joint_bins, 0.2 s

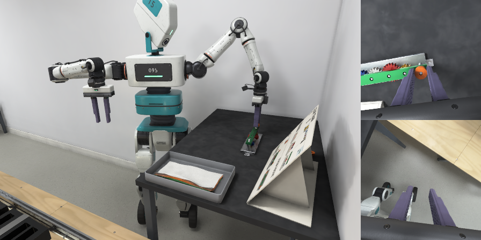R joints 94 51 -80 120 99 -100 67, 382 -204 183, 0 -1 -100, 4 -100 1, 40. L joints 14 139 -75 120 -48 32 33, 135 569 78, 0 0 -100, -92 38 0, 29. Torso joints 393. Base. Camera 1315 287 538, -93 -12 -35, -11 99 -3

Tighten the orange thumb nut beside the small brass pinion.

128 128 128 128 128 128 128 79 146 125 124 128 108 139 72 0 128 128 128 128
